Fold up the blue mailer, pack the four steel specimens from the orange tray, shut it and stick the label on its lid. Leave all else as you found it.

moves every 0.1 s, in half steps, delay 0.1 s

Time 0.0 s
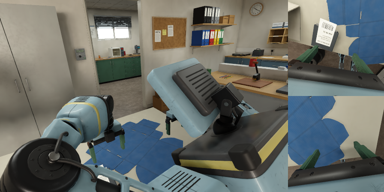C521 R541630436500600499581501558110e613588460 L460613372500600499581500558110e456555295

hold
R500496500 L500496500
R500488500e496506501 L500488500e506484499
R500476498e494506501 L502476500e508470499
R500466500e494494499 L502466500e508460499
R500458500e495484497 L500458498e510454498
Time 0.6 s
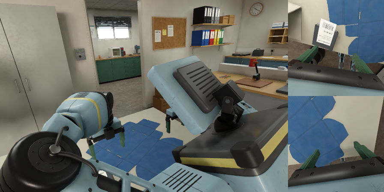C521 R540626436500600499581501558110e612588460 L460609372500600500581500558110e457551295

R500450500e495476497 L498450500e512450498
R500450500e495472495 L500448500e510452498
R500454500e497470494 L502454500500500502500e508454499
R500456500502500502500e497468494 L500456500e508456497
R500460500e499468496 L500458500e506458499
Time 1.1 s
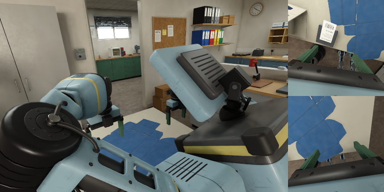C521 R541613436499600500581501558110e611581459 L460596372500600500581500558110e459538295

R500458500500500500500e499468494 L500458500e506458499
R500460500e499468494 L500460500e506456499
R500458500e499464494 L500460500e508454499
R500456500e499464494 L500458500502500500500e508456497
R500458500e501464494 L500458500e506458497
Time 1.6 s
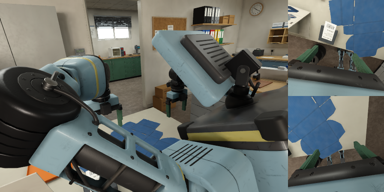C521 R541601436499600500581501558110e610572458 L460584372500600500581500558110e461526294

R500460498e501462494 L500458500e506456499
R500460500e501462492 L500458500e508454501
R500458500e503462491 L500458500e508454501
R502462500e503462491 L500460500e506456501
R500462500e504462489 L500462500e506454499
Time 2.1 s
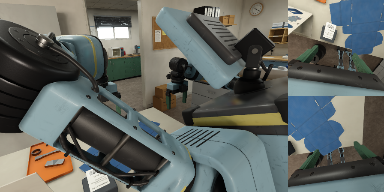C521 R541590436499600500581501558110e611562456 L460572372500600501582500558110e463514294

R500458500e504458487 L500458500e508450501
R500458500e504458485 L500458500e510448500
R500466500e506460485 L500466500e511450502
R500478500e506468485 L498478500498500500500e507458507
Re502486489 L498492502498500498500e503476508
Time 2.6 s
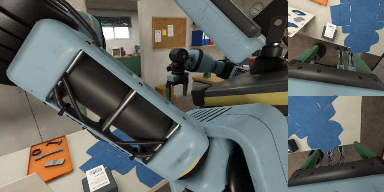C521 R541580436499600500581501558110e612551452 L460562372500600500581500558110e466501294

R500504502498500498500 L498502502e499494506
hold
hold
R500494498
hold
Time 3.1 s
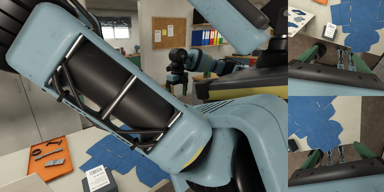C521 R541580436500600499581501558110e612550451 L460562372501600499581500558110e466498296

L500498500
L498498500500498500500
L495498497502496500500
L492496491504494499500
L490496488506490499500
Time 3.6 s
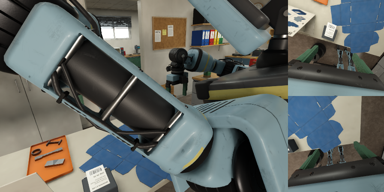C521 R540580436500600499581501558110e612549451 L459562372501600500581499559110e466498295

L485496484508486497500
L481498481510482496500e498506464
L478498477511478494500e499506458
L480498475513476492500e498512452
L479500473515474491500e495518446
